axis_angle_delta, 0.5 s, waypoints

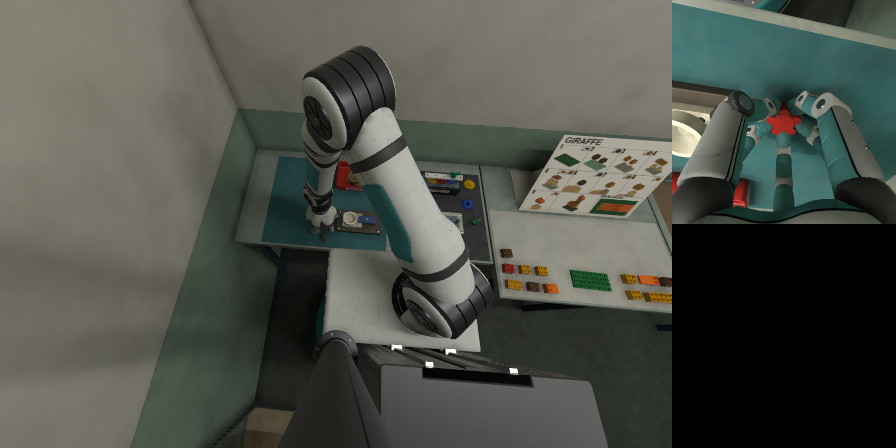R 350 267 803, 0 0 -100, 71 70 0, 23, tips 0 -19 146, 18 -6 146, 11 16 146, -12 16 146, -19 -6 146. Base. Camera -1 193 1689, 37 2 -93, 7 -100 0

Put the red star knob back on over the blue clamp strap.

position: 0.0 -0.2 2.6; rotation: 0.03 0.01 1.00 9.5; gripper: 0.7; thumb: 0.0 2.5 -1.6; index: -3.3 1.0 -2.6; middle: -1.9 -2.8 -2.5; ring: 2.0 -2.7 -2.5; little: 3.2 1.0 -2.5
